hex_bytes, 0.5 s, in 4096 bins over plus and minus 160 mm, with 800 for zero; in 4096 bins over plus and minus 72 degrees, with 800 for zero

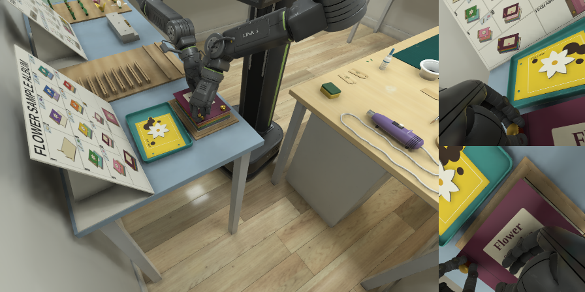R -56 482 629, 49 21 -85, -11 98 18, 18, tips 13 24 104, 20 55 105, 5 55 106, -8 34 56, -18 33 50. L -55 508 547, 1 100 1, 53 -1 84, 9, tips 13 -27 104, 20 -46 105, 5 -52 104, -8 -34 50, -18 -33 45. Base. Camera 1368, 1 77 64, 100 -1 0

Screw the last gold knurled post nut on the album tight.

7FD7FF807800800800BA88008008008008008008008008008008008008008008007E48078077F4801CD3FFF8037CF7F07FF8177FF80082A7EE7F57EB7E77FC7F37EF800800800
